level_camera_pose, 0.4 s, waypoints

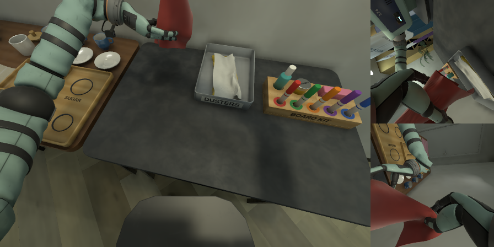R -21 93 483, 7 76 64, -97 -10 23, 0, tips 14 37 102, 18 47 104, 3 49 104. L -58 251 449, 78 35 52, -56 0 83, 80, tips 13 7 104, 18 -86 105, 4 -85 105. Base. Head 0 49. Camera 468, 0 88 48, 100 0 0
R495523371507576564403490523000t500500500i500500500m500500500 L486563362578535552444500583080t500500500i500500500m500500500 B500500500 E500500

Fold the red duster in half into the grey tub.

Rt501510496i499492497m500497499 L485563362578535552444500583080 E505502
